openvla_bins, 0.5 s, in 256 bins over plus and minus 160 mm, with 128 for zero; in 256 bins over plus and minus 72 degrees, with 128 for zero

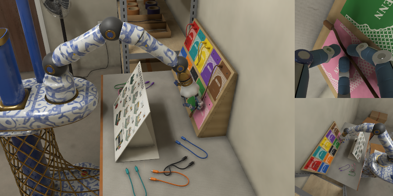R 234 40 1425, 38 74 56, 92 -38 -12, 13, tips 0 -15 146, 12 7 146, -12 7 147. Base. Camera 963, -1 -82 -57

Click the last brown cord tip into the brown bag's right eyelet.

119 153 145 128 128 128 24 128 128 128 128 128 128 128 128 128 128 128 128
